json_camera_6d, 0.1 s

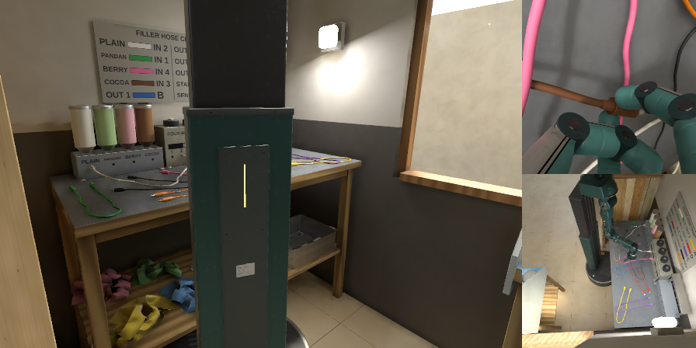R -168 -39 1150, -33 94 -9, -62 -28 -73, 22, tips 0 29 106, 13 7 150, -12 7 150. Base. Camera 298, 1 -97 -25
{"arm": {"position": [-0.168, -0.039, 1.150], "rotation": [0.710, 0.183, -0.680, -0.625, -0.282, -0.728], "gripper": 0.022, "thumb": [0.000, 0.029, 0.106], "index": [0.013, 0.007, 0.150], "middle": [-0.012, 0.007, 0.150]}, "base": [0.000, 0.000, 0.000]}

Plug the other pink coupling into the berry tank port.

{"arm": {"position": [-0.170, -0.040, 1.151], "rotation": [0.659, 0.195, -0.726, -0.667, -0.294, -0.685], "gripper": 0.007, "thumb": [0.000, 0.029, 0.106], "index": [-0.009, -0.005, 0.135], "middle": [0.010, -0.006, 0.134]}, "base": [0.000, 0.000, 0.000]}
